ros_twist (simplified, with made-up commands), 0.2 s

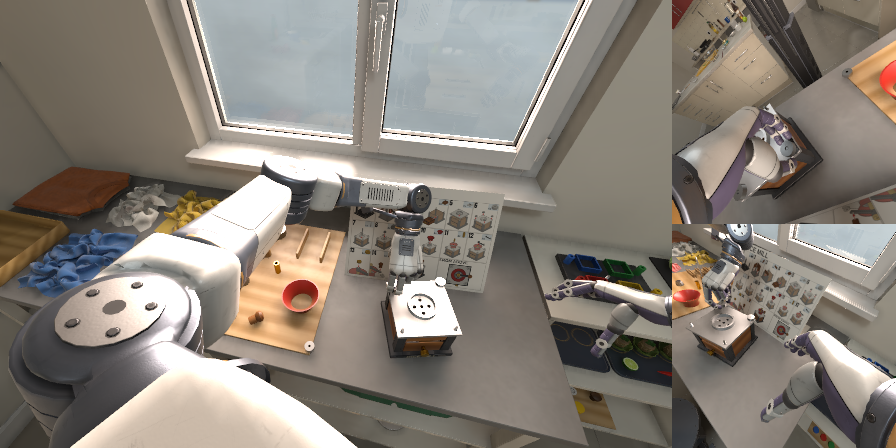R 633 -101 223, -34 26 -90, 61 79 0, 96, tips 15 -12 123, 21 106 124, 4 106 125, -13 107 122, -28 104 102. L 533 242 131, 0 0 -100, 82 57 0, 29, tips 14 -24 125, 24 -69 125, 6 -67 125, -10 -42 57, -22 -41 52. Base. Camera 111 56 754, 53 49 -69, 68 -74 0

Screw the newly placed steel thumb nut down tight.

right_twist: {linear: {x: 0.000, y: 0.000, z: 0.000}, angular: {x: 0.00, y: 0.00, z: 0.00}}
right_gripper: {position: 0.096}
right_thumb: {thumb_x: 0.000, thumb_y: 0.000, thumb_z: 0.000}
right_index: {index_x: 0.000, index_y: 0.000, index_z: 0.000}
right_middle: {middle_x: 0.000, middle_y: 0.000, middle_z: 0.000}
right_ring: {ring_x: 0.000, ring_y: 0.000, ring_z: 0.000}
right_little: {little_x: 0.000, little_y: 0.000, little_z: 0.000}
left_twist: {linear: {x: 0.001, y: 0.001, z: 0.001}, angular: {x: 0.00, y: 0.00, z: 2.07}}
left_gripper: {position: 0.030}
left_thumb: {thumb_x: 0.000, thumb_y: 0.000, thumb_z: 0.000}
left_index: {index_x: 0.000, index_y: 0.000, index_z: 0.000}
left_middle: {middle_x: 0.000, middle_y: -0.005, middle_z: 0.001}
left_ring: {ring_x: 0.000, ring_y: 0.005, ring_z: 0.010}
left_little: {little_x: 0.000, little_y: 0.000, little_z: 0.015}
cmd_vel: {linear: {x: 0.000, y: 0.000}, angular: {z: 0.00}}
